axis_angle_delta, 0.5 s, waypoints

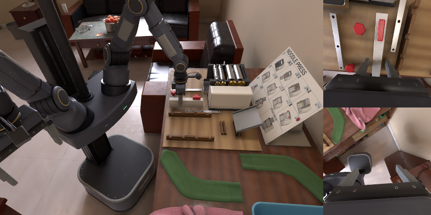R 363 -406 394, 0 0 -100, 0 -100 0, 110. L 395 264 60, 0 0 -100, 44 -90 0, 48. Base. Camera 766 -461 786, -41 59 -69, 85 52 -6

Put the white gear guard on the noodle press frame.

right position: 0.0 0.0 0.0; rotation: -0.46 -0.89 0.02 0.1
left gripper: 1.2
base: 0.0 0.0 -0.1
